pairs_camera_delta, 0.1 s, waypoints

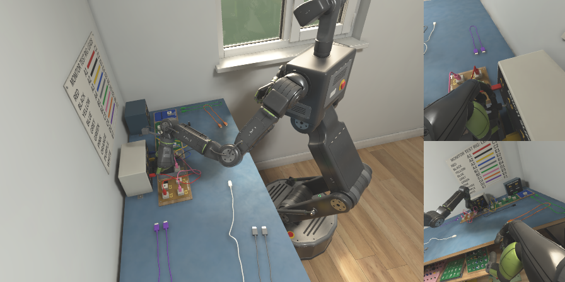R 280 -197 1380, -9 94 -33, -98 -4 17, 9, tips 18 30 106, 18 64 108, 7 43 74, -10 40 66, -21 39 59. L -255 127 1180, -45 54 71, -24 -84 49, 1, tips 17 -34 107, 22 -56 109, 6 -45 63, -10 -43 55, -22 -42 50. Base. Camera 898, -9 -76 -65

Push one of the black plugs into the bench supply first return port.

R: position x=-1 y=+0 z=+0 rotation rx=+0.0 ry=+0.0 rz=+0.0 grip=+1 thumb thumb_x=+0 thumb_y=-1 thumb_z=+0 index index_x=+0 index_y=+0 index_z=+0 middle middle_x=+0 middle_y=+0 middle_z=+0 ring ring_x=+0 ring_y=+0 ring_z=-1 little little_x=+0 little_y=+0 little_z=+0 | L: position x=-6 y=+2 z=+0 rotation rx=+0.2 ry=-0.2 rz=+0.4 grip=-1 thumb thumb_x=+3 thumb_y=-17 thumb_z=-9 index index_x=+0 index_y=+15 index_z=-10 middle middle_x=+0 middle_y=+0 middle_z=+0 ring ring_x=+0 ring_y=+0 ring_z=+0 little little_x=+1 little_y=+1 little_z=+1 | base forward=+0 left=+0 turn_left=+0.0
